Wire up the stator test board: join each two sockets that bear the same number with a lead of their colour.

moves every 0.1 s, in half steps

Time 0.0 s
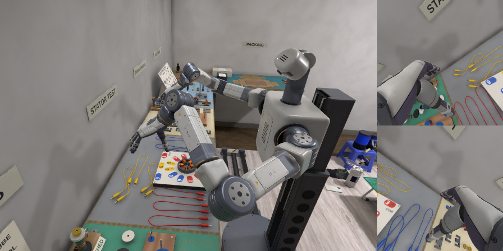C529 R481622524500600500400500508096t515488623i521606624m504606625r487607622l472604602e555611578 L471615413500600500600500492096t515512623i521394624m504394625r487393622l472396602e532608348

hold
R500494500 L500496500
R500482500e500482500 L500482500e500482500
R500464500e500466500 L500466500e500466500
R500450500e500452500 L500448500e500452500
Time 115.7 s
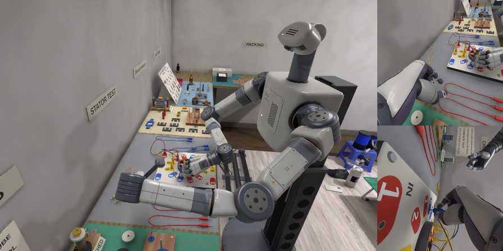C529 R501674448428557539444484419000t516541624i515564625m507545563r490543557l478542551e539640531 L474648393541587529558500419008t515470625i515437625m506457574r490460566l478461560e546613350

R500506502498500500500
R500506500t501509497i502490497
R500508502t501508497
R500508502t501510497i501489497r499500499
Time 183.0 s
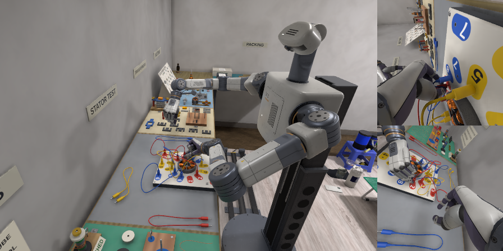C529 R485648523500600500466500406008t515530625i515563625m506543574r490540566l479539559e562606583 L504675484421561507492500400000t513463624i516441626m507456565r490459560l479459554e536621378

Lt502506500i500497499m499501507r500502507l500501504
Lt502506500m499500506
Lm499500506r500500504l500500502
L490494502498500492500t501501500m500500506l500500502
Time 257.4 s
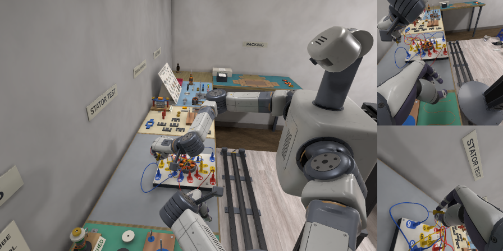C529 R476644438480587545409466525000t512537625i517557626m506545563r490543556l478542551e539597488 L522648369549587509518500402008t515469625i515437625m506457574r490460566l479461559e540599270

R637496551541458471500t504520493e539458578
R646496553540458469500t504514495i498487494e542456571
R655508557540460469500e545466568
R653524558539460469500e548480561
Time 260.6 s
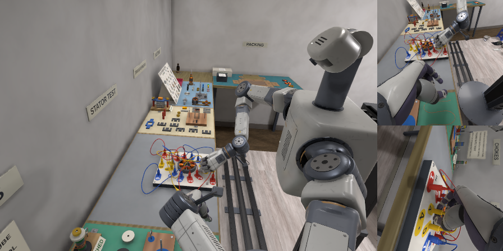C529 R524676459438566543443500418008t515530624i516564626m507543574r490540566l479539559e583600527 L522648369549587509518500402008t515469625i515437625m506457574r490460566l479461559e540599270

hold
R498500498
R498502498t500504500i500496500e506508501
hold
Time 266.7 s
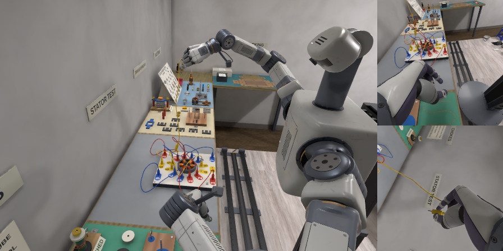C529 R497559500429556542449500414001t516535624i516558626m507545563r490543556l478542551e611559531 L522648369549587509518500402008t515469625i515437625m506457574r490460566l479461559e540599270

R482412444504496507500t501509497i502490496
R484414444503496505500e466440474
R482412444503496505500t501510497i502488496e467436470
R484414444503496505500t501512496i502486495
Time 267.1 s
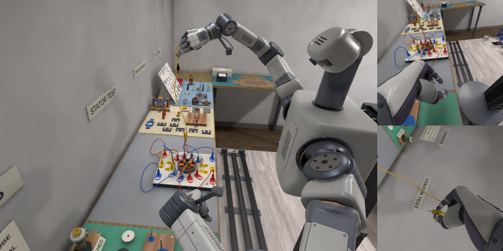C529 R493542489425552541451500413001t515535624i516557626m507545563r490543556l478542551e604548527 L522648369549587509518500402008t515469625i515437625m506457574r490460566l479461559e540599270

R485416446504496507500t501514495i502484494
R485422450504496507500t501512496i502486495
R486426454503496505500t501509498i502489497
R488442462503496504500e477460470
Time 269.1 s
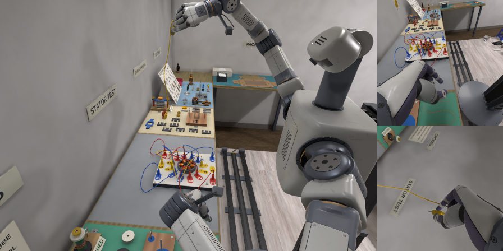C529 R489520475421547540455500411002t515534625i516557626m507545563r490543556l478542551e596534517 L522648369549587509518500402008t515469625i515437625m506457574r490460566l479461559e540599270

hold
hold
hold
hold
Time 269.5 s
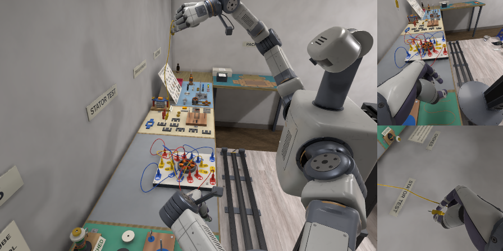C529 R489520475421547540455500411002t515534625i516557626m507545563r490543556l478542551e596534517 L522648369549587509518500402008t515469625i515437625m506457574r490460566l479461559e540599270

hold
hold
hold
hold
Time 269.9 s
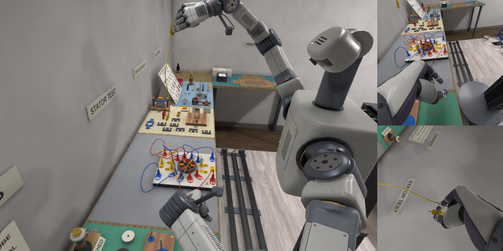C529 R489520475421547540455500411002t515534625i516557626m507545563r490543556l478542551e596534517 L522648369549587509518500402008t515469625i515437625m506457574r490460566l479461559e540599270

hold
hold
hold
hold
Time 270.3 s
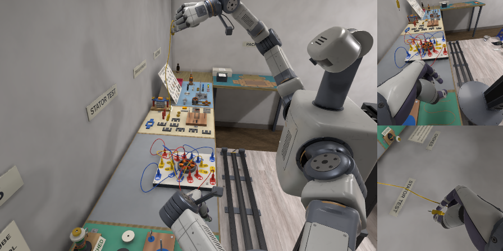C529 R489520475421547540455500411002t515534625i516557626m507545563r490543556l478542551e596534517 L522648369549587509518500402008t515469625i515437625m506457574r490460566l479461559e540599270

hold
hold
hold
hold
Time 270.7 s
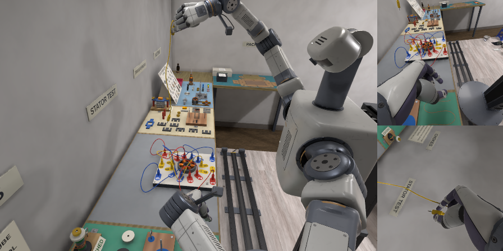C529 R489520475421547540455500411002t515534625i516557626m507545563r490543556l478542551e596534517 L522648369549587509518500402008t515469625i515437625m506457574r490460566l479461559e540599270

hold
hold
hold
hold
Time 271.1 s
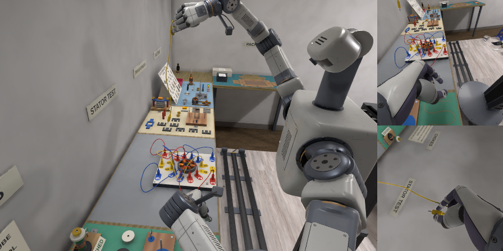C529 R489520475421547540455500411002t515534625i516557626m507545563r490543556l478542551e596534517 L522648369549587509518500402008t515469625i515437625m506457574r490460566l479461559e540599270

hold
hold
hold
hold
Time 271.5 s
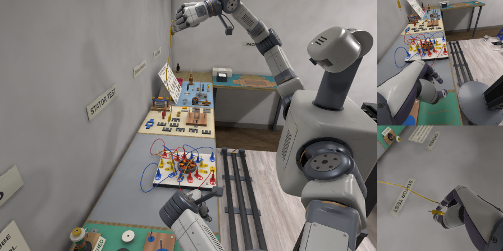C529 R489520475421547540455500411002t515534625i516557626m507545563r490543556l478542551e596534517 L522648369549587509518500402008t515469625i515437625m506457574r490460566l479461559e540599270

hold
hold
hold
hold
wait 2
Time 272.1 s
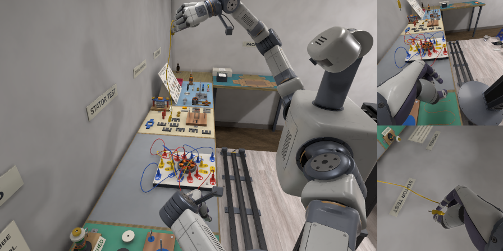C529 R489520475421547540455500411002t515534625i516557626m507545563r490543556l478542551e596534517 L522648369549587509518500402008t515469625i515437625m506457574r490460566l479461559e540599270

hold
R501500496
R504500491
R506502480
R510504471500500498500
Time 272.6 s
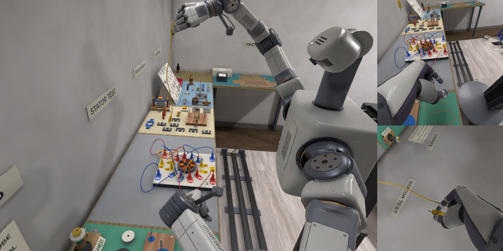C529 R489521474421547540455500411002t515534625i516557626m507545563r490543556l478542551e596534517 L522648369549587509518500402008t515469625i515437625m506457574r490460566l479461559e540599270

R514506458t503511497i502491497
R517506447
R521510436500502498500e502476481
R525512427497502496500e503470477
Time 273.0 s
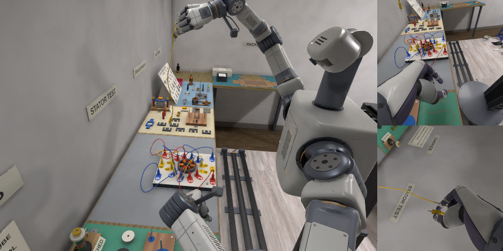C529 R492522466422548540455500411002t516534625i517557626m507545563r490543556l478542551e595531515 L522648369549587509518500402008t515469625i515437625m506457574r490460566l479461559e540599270

R529518414497502496500e500466471
R532520401497502496500e495462466
R534526391499502494500e491458457
R539528383497502495500e476464454
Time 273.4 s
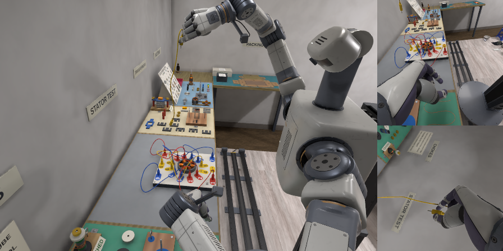C529 R499526446424551541453500412001t516534625i517557626m507545563r490543556l478542551e595524508 L522648369549587509518500402008t515469625i515437625m506457574r490460566l479461559e540599270

R539536377497502495500
R540540379497502495500
R537546386e461468443
R535548396497500496500e460474445
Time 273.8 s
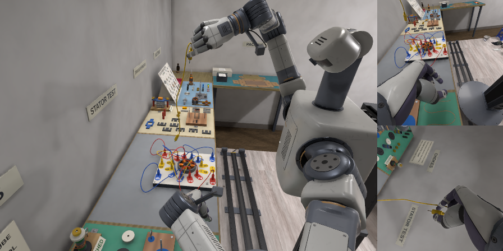C529 R506534423426554541452500413001t516534625i517557626m507545563r490543556l478542551e589517497 L522648369549587509518500402008t515469625i515437625m506457574r490460566l479461559e540599270

R530556408497500496500
R526560421497502496500
R524568431497502496500
R520574441
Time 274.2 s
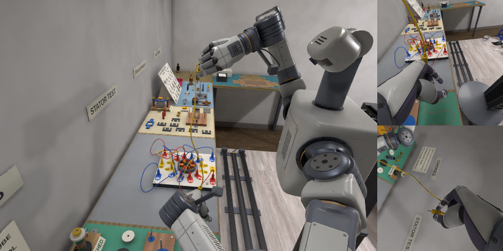C529 R512545406428556541451500413001t516534625i517557626m507545563r490543556l478542551e583512486 L522648369549587509518500402008t515469625i515437625m506457574r490460566l479461559e540599270

R515580454e478490454
R513588463500500498500e476492456
R509592476e472498463
R505602485e462506467
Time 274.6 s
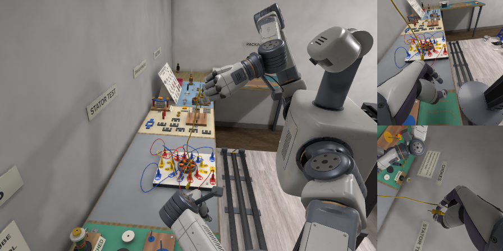C529 R515562398429557541450500413001t516534625i517557626m507545563r490543556l478542551e578510477 L522648369549587509518500402008t515469625i515437625m506457574r490460566l479461559e540599270

R499604494498500498500e457514470
R494608501e449520472
R488606509496502499500e442528477
R477604515498502498500e437538485
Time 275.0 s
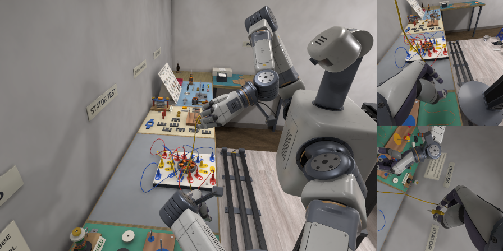C529 R514580398429558540450500413001t516534625i517557626m507545563r490543556l478542551e568514472 L522648369549587509518500402008t515469625i515437625m506457574r490460566l479461559e540599270

R455588528498502498500e442546506
R433570541498502498500e451552529
R419552552496502499500e462552545
R414546559496502499500e470552551
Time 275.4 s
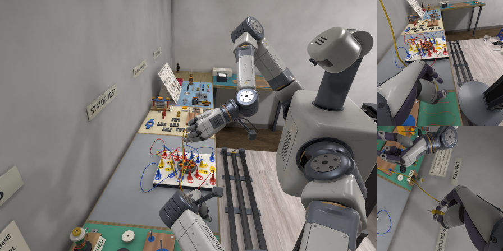C529 R502598405430560540449498414001t516534625i517557626m507545563r490543556l478542551e558524476 L522648369549587509518500402008t515469625i515437625m506457574r490460566l479461559e540599270

R421544562496502499500t501512496i501489496
R434550565498502498500t501511497i501490497
R466562571498502498500t501512496
R497570574498502498500t501510497e498556566
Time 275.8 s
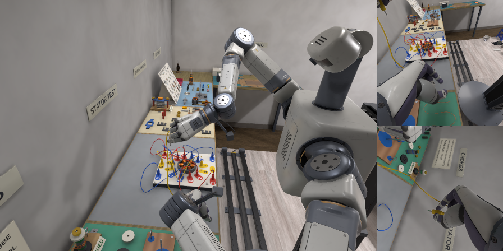C529 R489608418432561540447497415001t515535624i516558626m507545563r490543556l478542551e554534487 L521648369549587509518500402008t515469625i515437625m506457574r490460566l479461559e540599270

R522574575496502499500e506556568
R534574575e513556569
R538576574498502498500e517578580
R540576571498502498500e527608597
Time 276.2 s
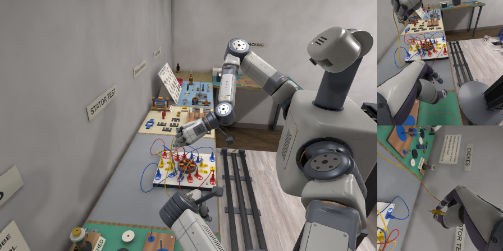C529 R495623432433563539447495416001t515535624i516558626m507545563r490543556l478542551e556546501 L522648369549587509518500402008t515469625i515437625m506457574r490460566l479461559e540599270

R542576571498504498500e539622598
R547576570498502498500e559626596
R556574560496502499500e570622581
R564574552e580614571
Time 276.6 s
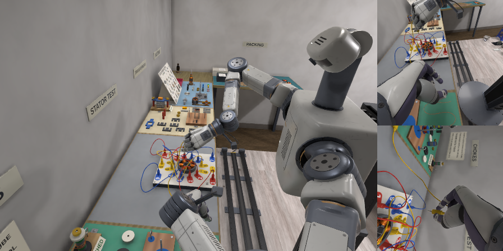C529 R502636444434564539445494417001t515535624i516558626m507545563r490543556l478542551e566570520 L521648369549587509518500402008t515469625i515437625m506457574r490460566l479461559e540599270

R570574549498502498500e586600558
R569572545498502498500e591590544 L500500500
R566576541e589578534
R559582537498502500500e583572523
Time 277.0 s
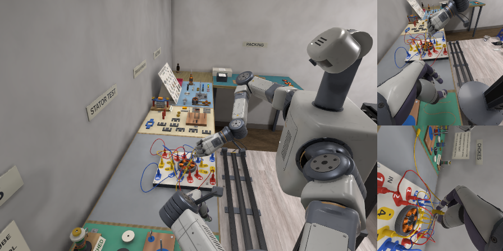C529 R516650453435565539444493417001t515535624i516558626m507545563r490543556l478542551e584589529 L522648369549587509518500402008t515469625i515437625m506457574r490460566l479461559e540599270

R541582528498502500500e562562513
R524576517
R510562508
R505546503
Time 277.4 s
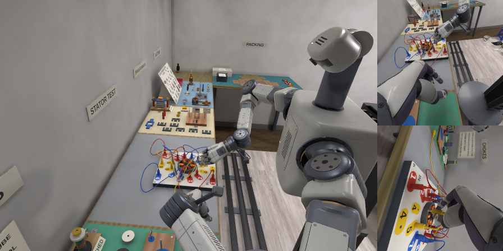C529 R523666458435565539443492418001t515535624i516558626m507545563r490543556l478542551e592599530 L522648369549587509518500402008t515469625i515437625m506457574r490460566l479461559e540599270

R500526502
hold
hold
hold
hold
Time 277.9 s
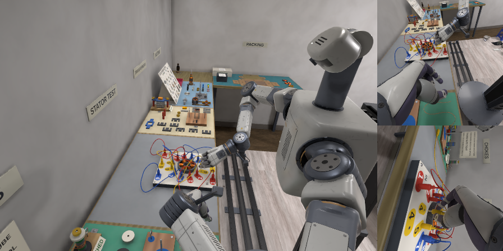C529 R524670459435566539443492418001t515535624i516558626m507545563r490543556l478542551e592601530 L522648369549587509518500402008t515469625i515437625m506457574r490460566l479461559e540599270

R500506498
R502510498502500498500
R502512500
R500510500
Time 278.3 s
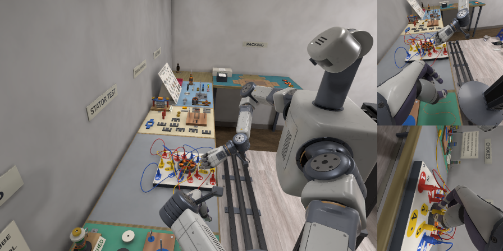C529 R524672459436566539443493418001t515535624i516558626m507545563r490543556l478542551e591601530 L522648369549587509518500402008t515469625i515437625m506457574r490460566l479461559e540599270

R498510500
R500508500
hold
hold
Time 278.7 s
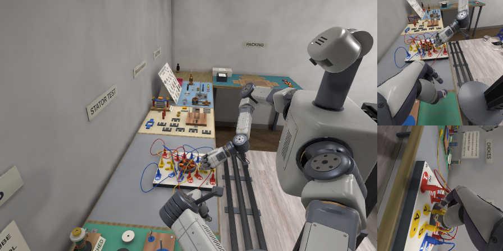C529 R524673458436566539443493418001t515535624i516558626m507545563r490543556l478542551e591602529 L522648369549587509518500402008t515469625i515437625m506457574r490460566l479461559e540599270

hold
R500502502496500503500
R500504502495500503500
R500506502
